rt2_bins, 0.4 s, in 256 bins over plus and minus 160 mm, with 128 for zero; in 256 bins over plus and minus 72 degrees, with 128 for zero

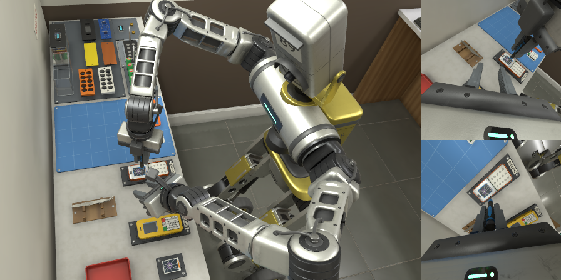R 441 -69 115, 0 0 -100, -85 52 0, 16. L 461 42 139, 37 -67 -64, -88 -48 0, 34. Base. Camera 572 534 1006, -30 -54 -78, -93 34 12

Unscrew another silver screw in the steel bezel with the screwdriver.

0 120 128 128 128 128 42 254 128 128 128 128 128 128 176 128 128 128
